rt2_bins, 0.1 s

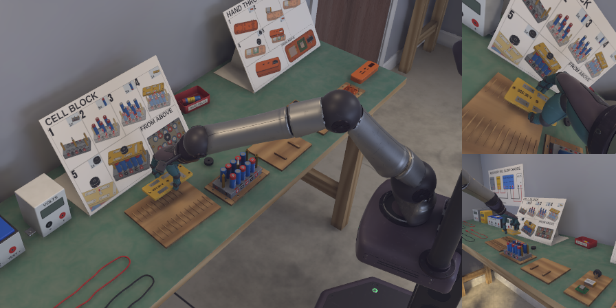R 679 233 82, 2 0 -100, 95 -30 2, 53, tips 15 12 125, 23 80 125, 6 80 125, -10 42 56, -22 41 51. Base. Camera 24 1193 1235, 32 -67 -68, -89 -45 2

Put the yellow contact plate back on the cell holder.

0 115 114 131 130 128 130 154 128 128 128 128 128 128 128 128 128 128 128 128 128 128 128 128 128 128
